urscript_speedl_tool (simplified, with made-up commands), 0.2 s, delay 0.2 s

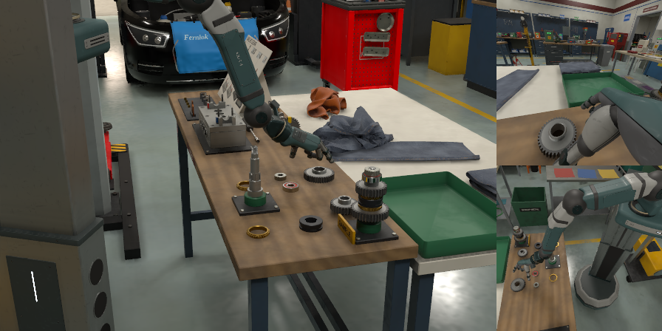R 175 618 1656, 23 80 55, 92 0 -39, 72, tips 15 -12 123, 15 105 124, 6 44 75. Base. Camera 698, -1 36 93, 100 2 0

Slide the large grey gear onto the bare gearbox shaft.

speedl(in_tool([0.000, 0.000, 0.000, 0.00, 0.00, 0.00]), a=5)
rq_move(64)
set_thumb([0.000, 0.000, 0.000])
set_index([0.000, 0.000, 0.000])
set_middle([0.000, 0.000, 0.000])
set_base([0.000, 0.000, 0.00])
